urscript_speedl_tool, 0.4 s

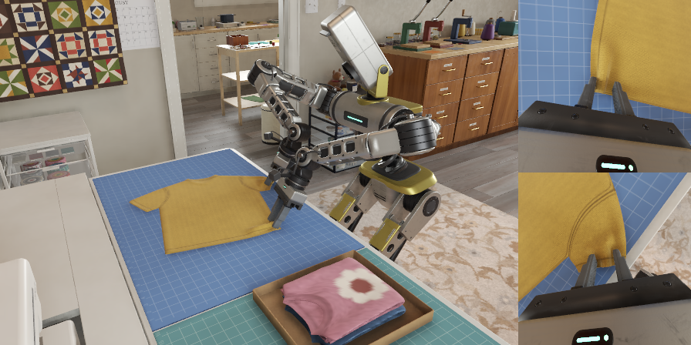R 16 615 1277, -48 87 12, 25 0 97, 31. L 24 615 999, -48 87 -15, -29 0 96, 30. Base. Camera 1395, -1 42 91, 100 3 0

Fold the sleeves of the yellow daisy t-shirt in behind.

speedl(in_tool([-0.001, -0.002, 0.000, 0.00, 0.01, 0.00]), a=5) # right
rq_move(211) # right
speedl(in_tool([-0.001, 0.016, 0.000, 0.01, 0.02, 0.00]), a=5) # left
rq_move(210) # left
set_base([0.000, 0.000, 0.000])
